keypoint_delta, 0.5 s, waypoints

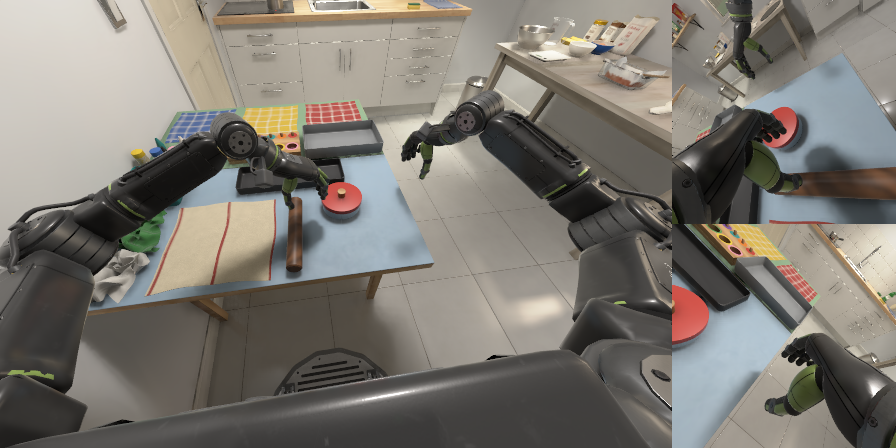R 225 410 529, 0 100 0, -36 0 93, 70, tips 15 4 125, 21 90 126, 4 89 126, -12 90 122, -27 91 108. L -73 409 392, 2 100 0, -90 2 -43, 68, tips 15 -5 124, 21 -88 125, 4 -88 125, -12 -88 122, -27 -90 108. Base. Camera 518, 0 79 61, 100 0 0

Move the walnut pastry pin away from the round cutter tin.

R500500500499500504502500496t500500500i500500500m500500500r500500500l500500500 L464503469488498528505501469t500500500i500500500m500500500r500500500l500500500 B500500500
